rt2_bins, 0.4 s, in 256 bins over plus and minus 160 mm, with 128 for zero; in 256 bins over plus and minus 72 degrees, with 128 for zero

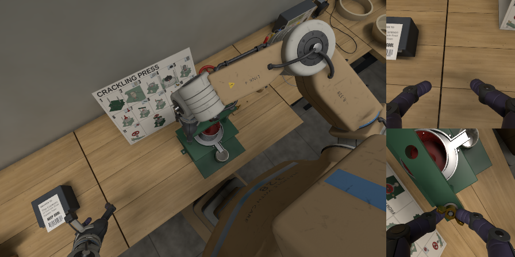R 385 -31 248, 0 0 -100, -72 70 0, 14, tips 0 -16 146, 0 15 147. L 394 371 200, 50 -4 -87, -7 -100 0, 52, tips 0 35 146, 0 -34 147. Base. Camera 232 109 855, 24 -24 -94, -69 -73 1

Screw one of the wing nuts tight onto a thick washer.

0 128 128 128 128 128 86 255 128 129 128 128 127 128 128 128 128 128 128 128 148 128 128 128 128 128 128 128 128 128
